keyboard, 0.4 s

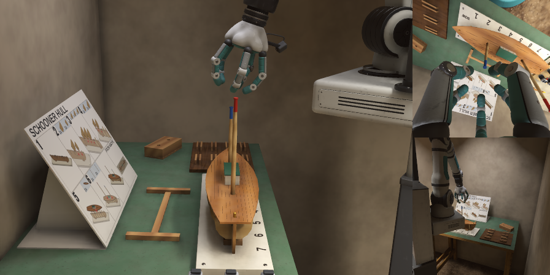R 65 201 1144, -31 95 1, -49 -15 -86, 56, tips 0 -37 147, 34 -11 146, 21 29 147, -21 29 146, -34 -11 147. Base. Camera 517, 0 28 96, 100 -1 0

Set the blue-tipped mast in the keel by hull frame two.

> r4 s1 j5 z3
